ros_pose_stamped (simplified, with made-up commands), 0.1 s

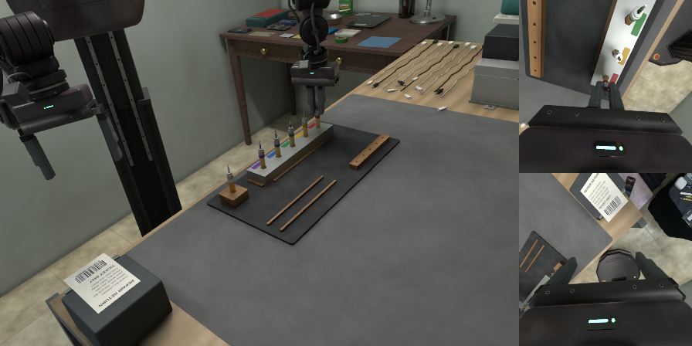R 460 -52 220, 16 7 -99, -16 -98 -10, 110. L 229 488 87, 0 0 -100, -69 -72 0, 12. Base. Camera 1133 91 539, -82 20 -54, 31 94 -13
right_pose: {position: {x: 0.4601, y: -0.0525, z: 0.2203}, orientation: {x: -0.993, y: 0.085, z: -0.075, w: 0.042}}
right_gripper: {position: 0.1100}
left_pose: {position: {x: 0.2293, y: 0.4876, z: 0.0872}, orientation: {x: -0.928, y: 0.374, z: 0.002, w: 0.001}}
left_gripper: {position: 0.0122}
base: {forward: 0.0000, left: 0.0000, turn_left: 0.000}

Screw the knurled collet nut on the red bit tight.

right_pose: {position: {x: 0.4604, y: -0.0525, z: 0.2202}, orientation: {x: -0.993, y: 0.085, z: -0.075, w: 0.042}}
left_pose: {position: {x: 0.2290, y: 0.4878, z: 0.0872}, orientation: {x: -0.820, y: 0.573, z: 0.002, w: 0.001}}
left_gripper: {position: 0.0099}
